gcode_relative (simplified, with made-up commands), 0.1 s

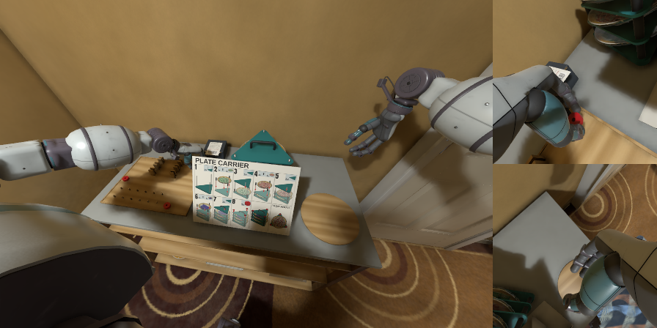R 748 -171 290, -34 63 -70, 30 -63 -71, 44, tips 22 26 153, 30 90 154, 6 90 154. L 586 504 74, -1 0 -100, -95 32 1, 22, tips 22 -36 153, 30 -78 154, 6 -79 154. Base. Head 22 46. Camera 120 31 708, 65 26 -72, 37 -93 0

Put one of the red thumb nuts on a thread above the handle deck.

T1 G91 G1 X0.0 Y0.0 Z0.0 A0.0 B0.0 C0.0 S43.9
T2 G91 G1 X13.3 Y-13.0 Z14.1 A0.0 B-0.1 C-2.2 S7.5
T2 M100 (thumb) 0.4 -2.0 -0.8
